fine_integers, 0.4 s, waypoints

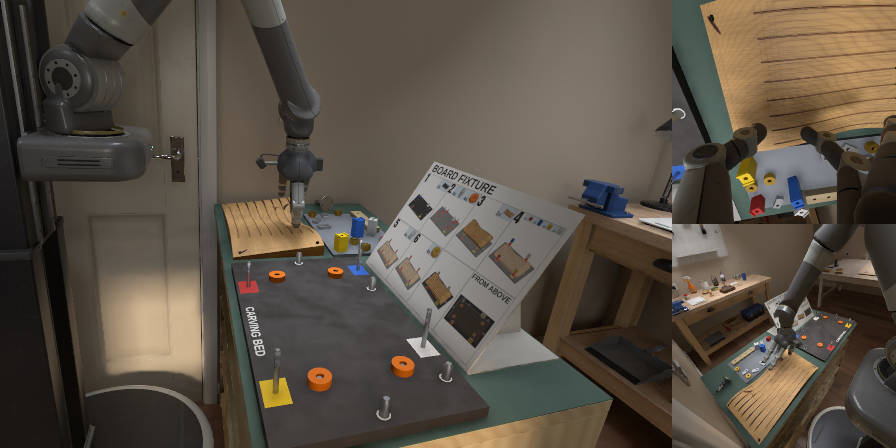R 513 25 88, 4 10 -99, 15 98 10, 45, tips 0 -36 176, 30 125 157, 0 33 178, -30 124 158. Base. Camera 257 -969 407, 34 89 -32, 94 -32 9
51328,2476,8772,2298,30921,1524,4535,0,-3565,17593,3034,12468,15690,0,3300,17810,-3034,12372,15795,0,0,0

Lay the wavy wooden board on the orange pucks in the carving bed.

54608,10779,8702,-5292,30965,2307,4534,0,-3536,17592,3034,12472,15685,0,3339,17820,-3034,12418,15794,-2,-1,2
